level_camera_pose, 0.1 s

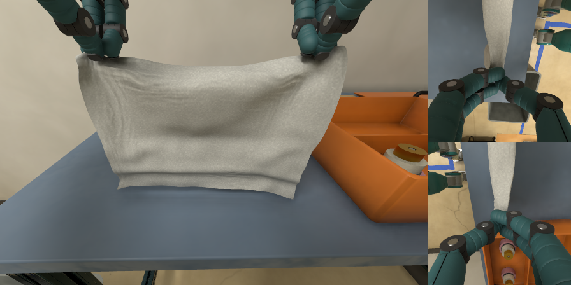R 98 -4 172, 0 100 0, -1 0 100, 0, tips 0 -4 145, 12 -2 144, -12 6 147. L -108 -1 170, -1 100 0, 2 0 -100, 0, tips 0 4 143, 12 -2 143, -12 -8 146. Base. Head 0 32. Camera 199, 0 53 85, 100 0 0
R525499293500600500499500600000t500500500i500500500m500500500 L473500292499600500502500400000t500500500i500500500m500500500 B500500500 E500500

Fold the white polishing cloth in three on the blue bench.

R525503298500600500499500600000t500517491i500493496m500484493 L473503297499600500502500400000t500491495i500505497m500512495 E501500
